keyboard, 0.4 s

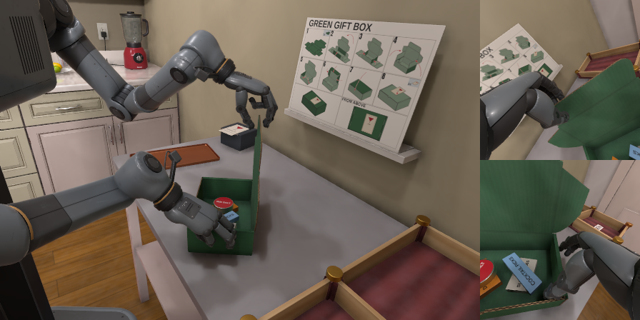R -45 464 547, 20 91 36, 88 0 -48, 84, tips 17 -4 124, 28 97 124, 6 97 125, -13 40 67. L 58 248 717, 24 97 0, -97 24 2, 21, tips 17 -28 124, 25 -65 125, 6 -65 125, -13 -40 66. Base. Camera 529, 2 45 89, 100 -4 0

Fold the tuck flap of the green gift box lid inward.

R> x1 L> x15 thumb 0 -5 0 index -2 5 0 middle 0 5 0
